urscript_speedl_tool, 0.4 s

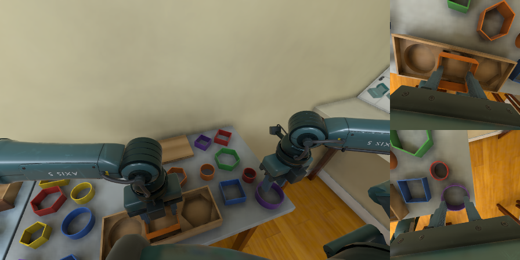R 223 438 262, -1 100 1, 94 1 33, 41. L -85 435 179, 1 100 0, 95 -1 31, 54. Base. Camera 503, 0 66 75, 100 0 0

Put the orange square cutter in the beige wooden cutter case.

speedl(in_tool([-0.006, 0.001, 0.016, 0.00, 0.00, 0.01]), a=5) # right
rq_move(161) # right
speedl(in_tool([0.001, 0.001, 0.010, 0.00, 0.00, 0.00]), a=5) # left
rq_move(119) # left
set_base([0.000, 0.000, 0.000])
